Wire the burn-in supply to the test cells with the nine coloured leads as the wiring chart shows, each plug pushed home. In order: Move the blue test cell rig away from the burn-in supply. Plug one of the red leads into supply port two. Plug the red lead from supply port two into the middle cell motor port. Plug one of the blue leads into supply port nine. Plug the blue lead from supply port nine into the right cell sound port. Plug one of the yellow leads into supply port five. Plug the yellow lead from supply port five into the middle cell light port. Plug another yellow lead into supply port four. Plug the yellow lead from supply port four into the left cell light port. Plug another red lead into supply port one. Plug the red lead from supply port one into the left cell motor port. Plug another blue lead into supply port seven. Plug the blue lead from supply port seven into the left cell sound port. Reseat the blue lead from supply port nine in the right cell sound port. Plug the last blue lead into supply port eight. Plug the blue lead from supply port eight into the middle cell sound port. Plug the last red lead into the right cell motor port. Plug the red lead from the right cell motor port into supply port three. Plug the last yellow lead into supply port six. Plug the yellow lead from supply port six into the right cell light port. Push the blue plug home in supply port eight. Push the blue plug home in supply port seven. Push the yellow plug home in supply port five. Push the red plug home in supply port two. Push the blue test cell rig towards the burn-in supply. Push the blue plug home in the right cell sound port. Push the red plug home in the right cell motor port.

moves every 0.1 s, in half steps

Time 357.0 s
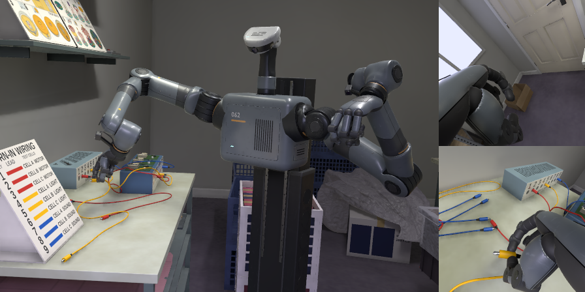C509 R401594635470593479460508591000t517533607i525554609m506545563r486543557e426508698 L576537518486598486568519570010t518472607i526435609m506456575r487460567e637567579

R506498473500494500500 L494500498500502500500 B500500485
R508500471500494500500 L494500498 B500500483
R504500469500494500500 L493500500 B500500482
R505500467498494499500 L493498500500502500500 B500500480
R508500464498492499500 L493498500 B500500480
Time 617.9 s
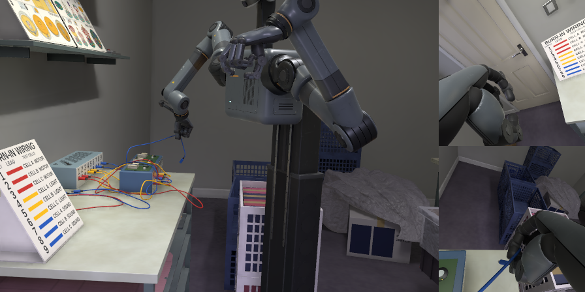C509 R456575774475597508548505587000t513547606i524542604m506545563r486542556e499455764 L513500521482598494592519535010t518472607i526435609m506456575r487460567e591530551

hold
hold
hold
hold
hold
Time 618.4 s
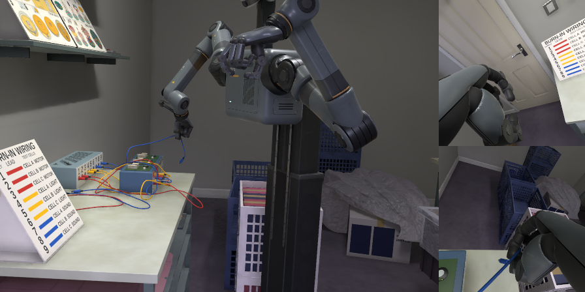C509 R456575774475597508548505587000t513547606i524542604m506545563r486542556e499455764 L513500521482598493592519535010t518472607i526435609m506456575r487460567e591530551

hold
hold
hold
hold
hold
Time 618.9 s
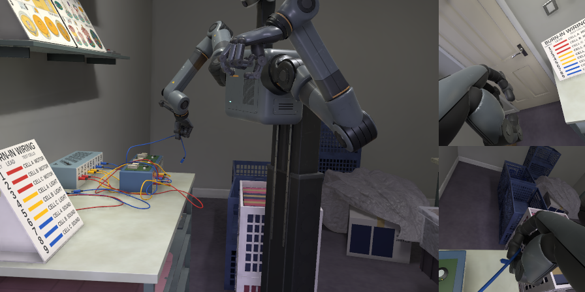C509 R456575774475597508548505587000t513547606i524542604m506545563r486542556e499455764 L513500521482598493592519535010t518472607i526435609m506456575r487460567e591530551

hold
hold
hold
R492518497
R486534495
